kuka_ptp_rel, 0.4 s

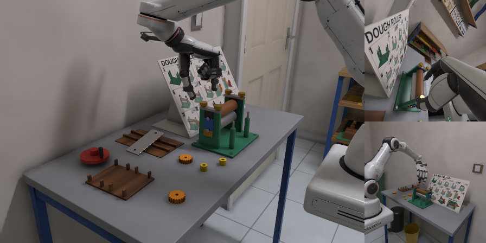R joints -15 32 77 -80 133 74, 586 7 193, -21 -7 -97, -33 -93 14, 45, tips 22 21 177, 22 111 178, 8 62 106, -14 57 94, -30 55 85. Torso joints 483. Base. Camera 51 882 496, 54 -76 -38, -81 -58 1

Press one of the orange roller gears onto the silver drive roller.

PTP_REL {A1 -5.65, A2 4.04, A3 -4.12, A4 -3.14, A5 -0.49, A6 -9.64}
GRIP(33.8)
SET_thumb({thumb_x -0.5, thumb_y 4.2, thumb_z -0.5})
SET_index({index_x 0.1, index_y -4.0, index_z -0.4})
SET_middle({middle_x 0.1, middle_y 0.4, middle_z -0.9})
